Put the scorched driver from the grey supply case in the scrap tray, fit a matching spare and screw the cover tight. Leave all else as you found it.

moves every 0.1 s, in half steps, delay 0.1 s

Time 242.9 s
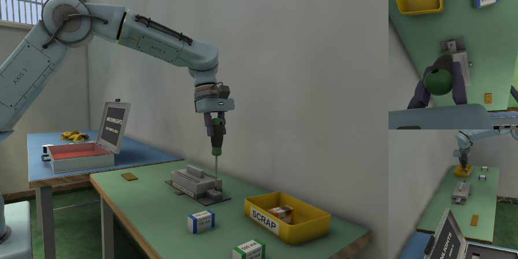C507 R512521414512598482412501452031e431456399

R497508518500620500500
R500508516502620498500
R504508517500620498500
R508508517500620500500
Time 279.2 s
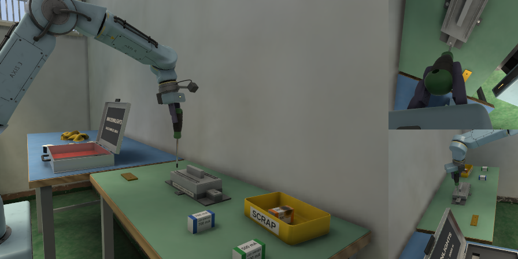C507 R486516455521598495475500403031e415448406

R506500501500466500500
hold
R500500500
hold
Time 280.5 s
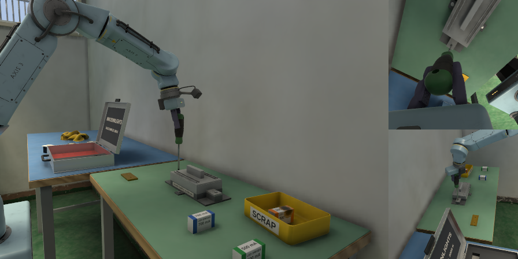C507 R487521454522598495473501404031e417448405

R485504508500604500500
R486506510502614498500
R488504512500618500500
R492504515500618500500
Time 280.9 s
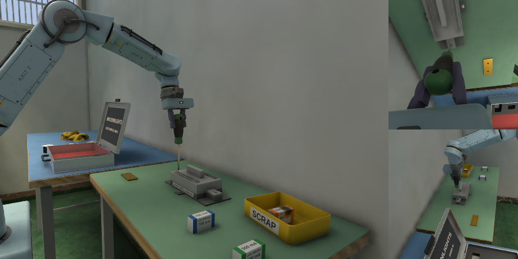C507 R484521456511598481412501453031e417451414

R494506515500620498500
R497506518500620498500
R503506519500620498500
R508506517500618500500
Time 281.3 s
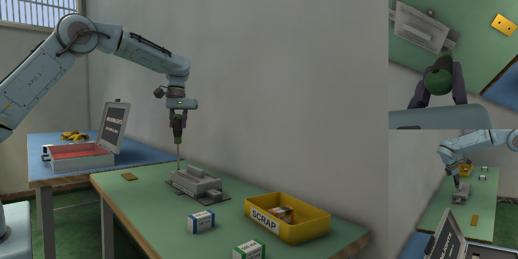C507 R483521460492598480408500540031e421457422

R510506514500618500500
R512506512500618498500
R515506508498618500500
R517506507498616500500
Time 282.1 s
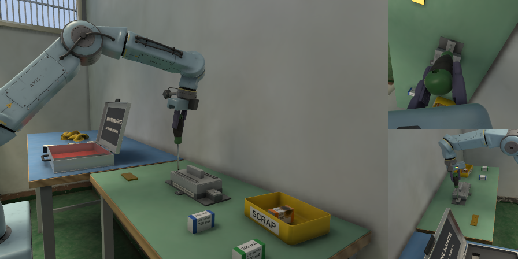C507 R489521463481597513554500584031e424461426

R512506490498608502500
R510506487498608502500
R508506485498608502500
R502504484498606502500
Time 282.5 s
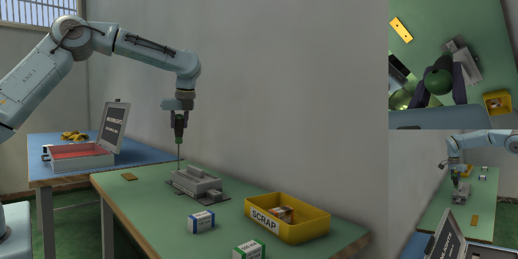C507 R491521461496597523598500517031e418457427

R500504484498604502500
R496504483498604500500e452500539
R494504485500604500500e452508548
R492504487498602502500
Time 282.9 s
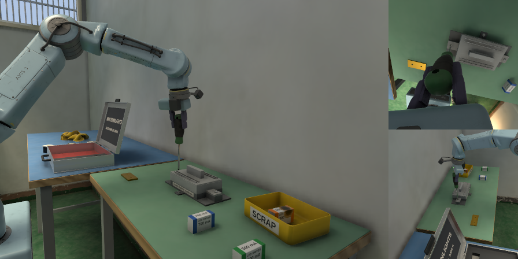C507 R491521457513597519582501443031e408455433

R489504490498604502500
R485504492498604500500
R485504494500608500500
R484502496500606500500
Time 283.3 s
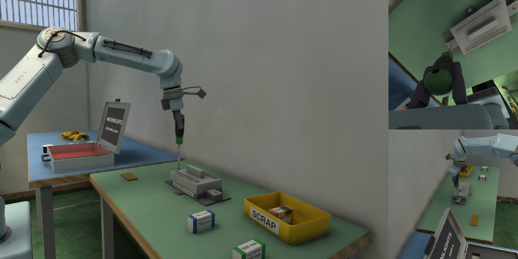C507 R489521455522598505517501402031e398460445

R488492500498570500500
R496482501498522498500e493520523
R504482499500474500500e501496496
R508490501500438500500e511470467
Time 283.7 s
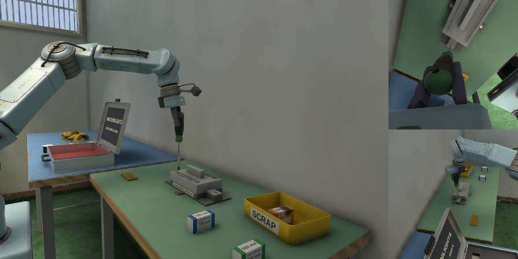C507 R488519454522597496479501402031e395468455

R512492502500420500500e516456448
R511492506500408502500
R513492510500398502500
R511492510500394500500
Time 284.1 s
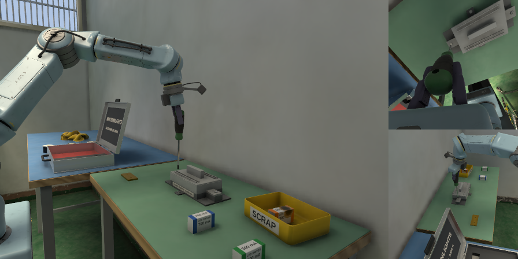C507 R490518455519598509542500409031e398460446

R508494511502396500500
R504498515500398502500
R504498517500398500500
R500500516500398500500
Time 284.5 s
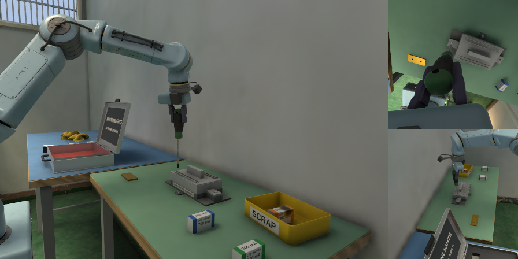C507 R491517458507598521594501466031e407455433

R496500514500396502500
R494500513500398502500
R492500513500396500500
R488502512500394500500
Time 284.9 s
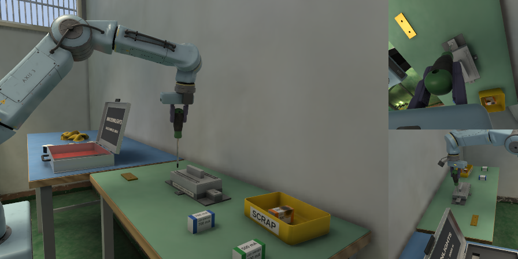C507 R490516461490597520590501543031e417457427

R484500510500394500500
R485500508500392500500
R483500504498392500500
R484500500498394500500
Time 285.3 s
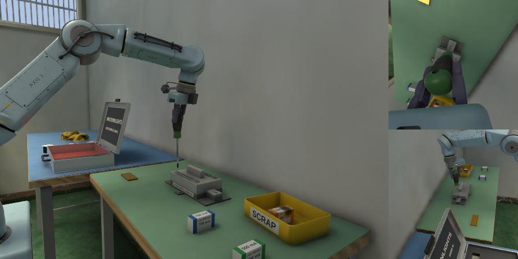C507 R487516463479598506531500595031e424460426

R482500495500392500500
R485500494500392500500
R485500490500388500500
R488500486498386500500
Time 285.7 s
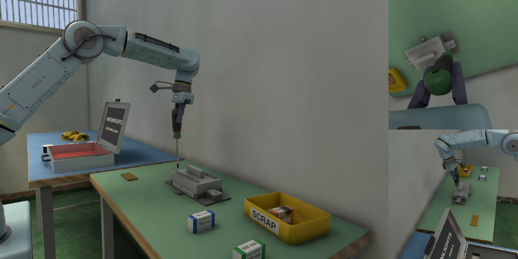C507 R484516462482598489451500587031e424460425

R490498484498384500500
R494498485500382500500
R498498484500382500500
R503500482500382500500
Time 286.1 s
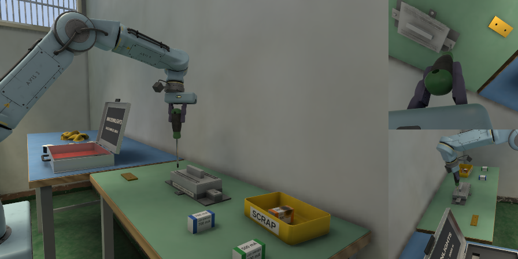C507 R482516459497598479401501516031e420456421

R506500485500382500500
R510498485500384500500
R512498490500386500500
R513500492500392500500
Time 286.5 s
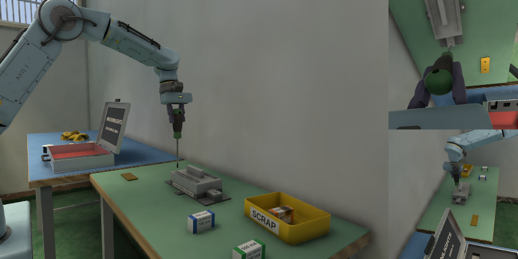C507 R484516456515598484426501433031e416450413

R515500494500398500500
R512500498500416500500
R508498499500438500500
R504500501500466500500
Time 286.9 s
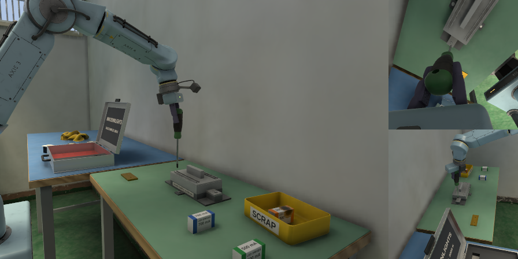C507 R486517455522598498487501401031e415447405

hold
hold
R506512501
R510524499
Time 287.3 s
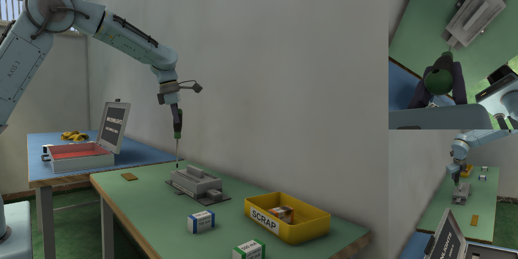C507 R487517455522597500496501400031e415447403

R508526499
R500518500500504500500
R494510499500524500500
R492506501500546500500
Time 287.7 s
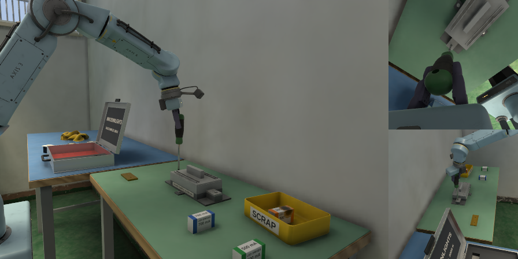C507 R488521455522597499492501400031e417448404

R490506502500572500500
R485506504500594500500
R485506508500608500500
R486506510502614500500
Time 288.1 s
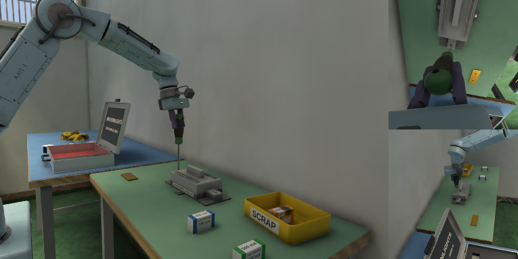C507 R485521455518597487438501421031e416449410

R488506512502618500500
R491506517500618498500
R495506518500618498500
R499506518502620498500
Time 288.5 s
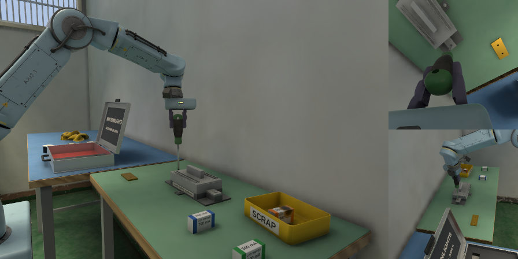C507 R483521458501597477400501498031e419454419

R504506517502620498500
R508506517500618500500
R510506516500618500500
R514506512500620498500
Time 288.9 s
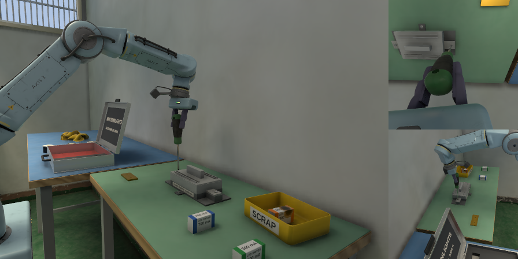C507 R484521462483597486436500577031e424460425

R515506508500618498500
R518506505500616500500
R518506501498612500500
R518506499498610500500
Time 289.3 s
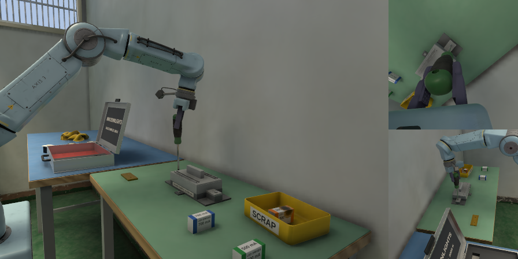C507 R487521463478597505519500598031e425462426

R515506494498608500500
R516506490498608500500
R512506488498608502500
R510506485498608502500
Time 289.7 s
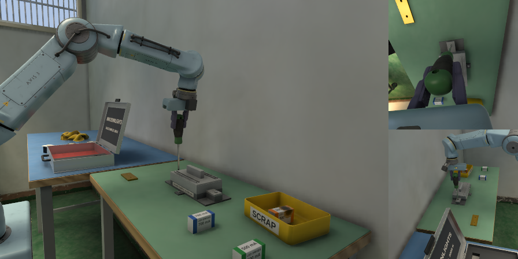C507 R490521462488597519584500554031e421459427

R506506485498608500500
R502506484498606502500
R500504484498606502500e454498536
R498504486498604502500
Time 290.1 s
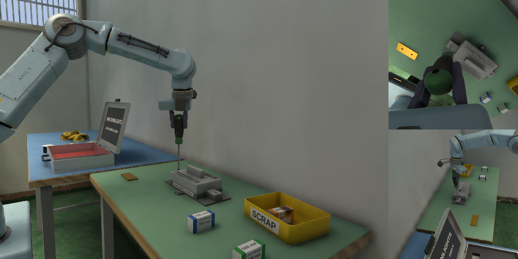C507 R492521459505597523597501476031e412455430

R494504487498602502500
R490504486500604500500
R488504488500604500500
R487504492498604502500
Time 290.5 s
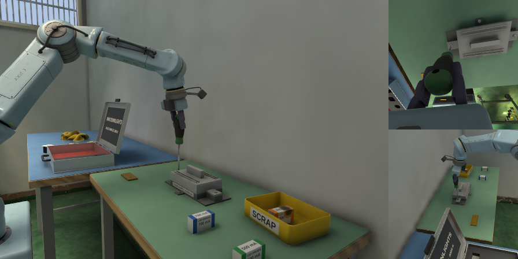C507 R490522456519597513552501415031e402457439

R485504494500608502500
R482502497500604500500
R488492500498566498500e484542552
R496482501498518500500e494522523
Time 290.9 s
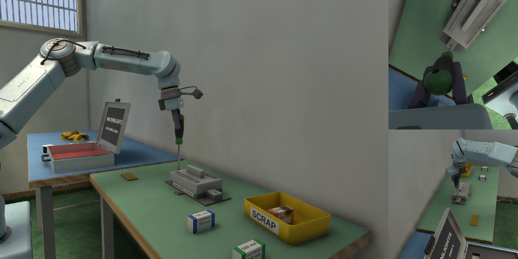C507 R488522454522598497480501402031e395466453

R504482501500470500500e503492490
R510490501500436500500e512468463
R512492502500418502500
R514492504500408502500
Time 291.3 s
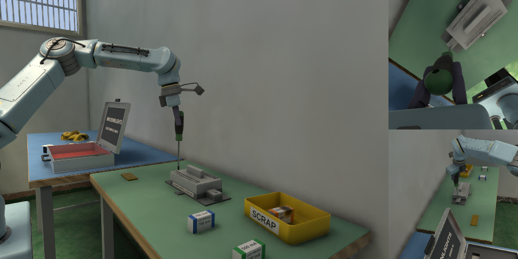C507 R489519455522598502509500400031e395465453

R513492508502398500500
R508494511502396500500
R508494513500398500500
R506496515498398500500
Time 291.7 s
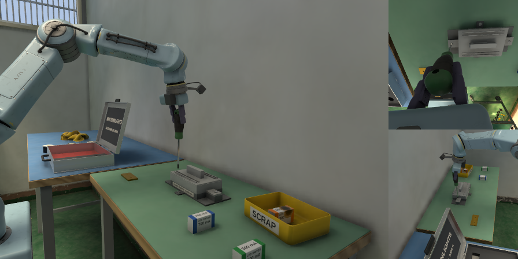C507 R491517457514597517575501434031e403456438

R502498514500398502500
R498500514500396502500
R496500516500398500500
R494500515500398500500
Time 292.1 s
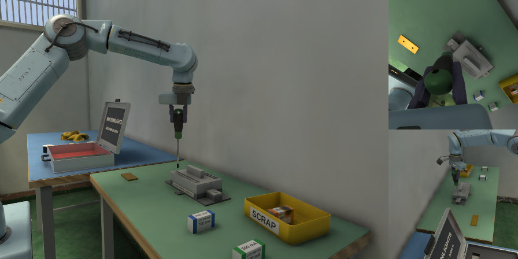C507 R491517460498598522600501507031e413456430

R490502513500396502500
R488502510500394502500
R486500510500392500500
R485500506500392500500
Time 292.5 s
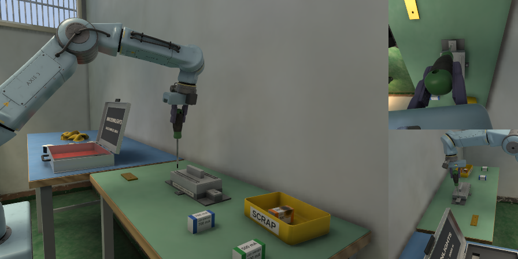C507 R489517463482597514565501576031e421459427

R483500504500394500500
R482500499500392500500
R482500495498392500500
R485500494498390500500
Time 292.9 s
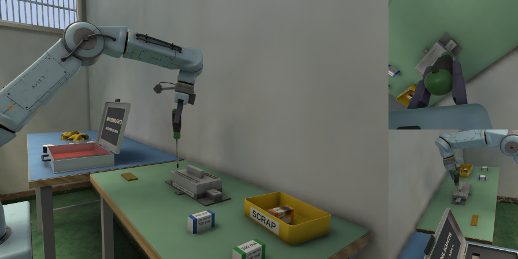C507 R485517463478598497488500599031e425461426

R485500490500388500500
R488500486500386500500
R492498485500384500500
R496498485500382500500
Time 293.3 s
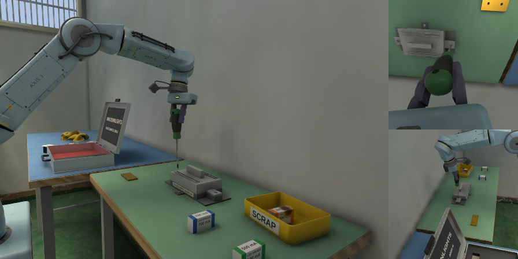C507 R482517461488598482417501556031e423459424

R499498482498382500500
R503498482498382500500
R506500485500382500500
R510500485500382500500
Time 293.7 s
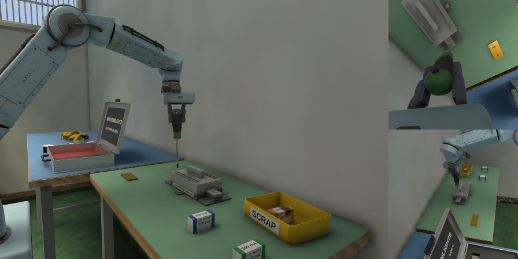C507 R482517457508597479405501469031e418453418

R512498490500386500500
R513498494500392502500
R513500496500398502500
R512500498500418500500
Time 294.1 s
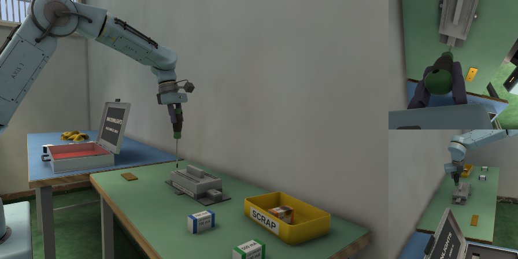C507 R485517455520598492460500408031e415448409

R508498499500442500500
R504500501500470500500
R502500498500490500500
R500500500
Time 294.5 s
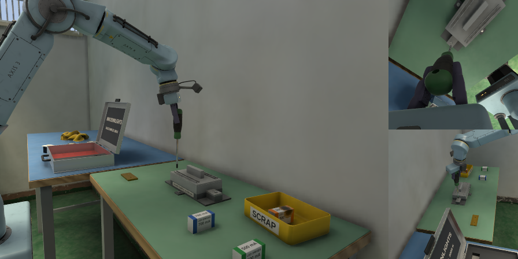C507 R486517455522597500496501400031e415447404

hold
R500502500
R506512499
R510522499
R506524499
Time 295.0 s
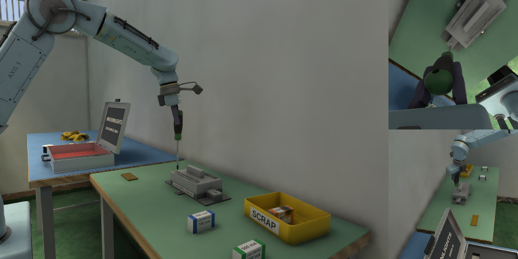C507 R487519455522597500496501400031e416448404

R500520500500504500500
R496512499500524500500
R492506501500546500500
R488506502500572500500
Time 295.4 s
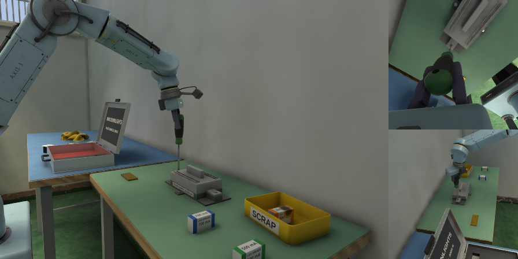C507 R487521455522597497484501401031e417448405

R485506504502594500500
R485506506502608500500
R486506510500614500500
R490506515500618500500
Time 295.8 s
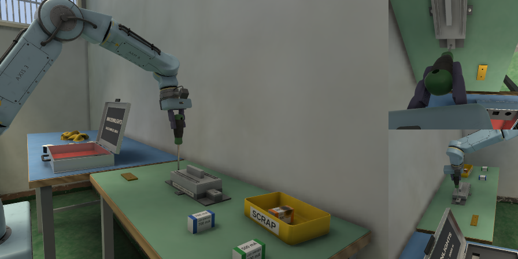C507 R484521455515598483423501437031e416450412

R492506515500620500500
R496506516502618498500
R497506518500620498500
R503506519500618500500
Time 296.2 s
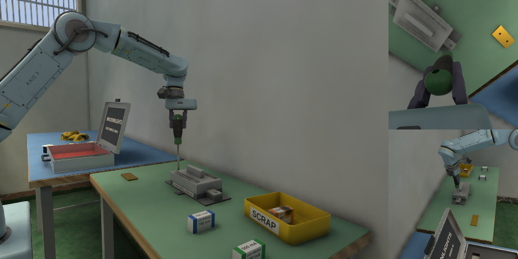C507 R483521459496598479402500520031e420456421

R508506517500620500500
R510506514500620500500
R512506512498620498500
R515506508498618500500
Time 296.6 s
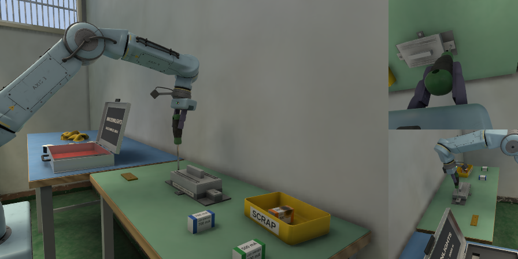C507 R484521462480598490455500589031e425461426

R518506505500614500500
R516506500500612500500
R516506498498610500500
R517506494498610502500
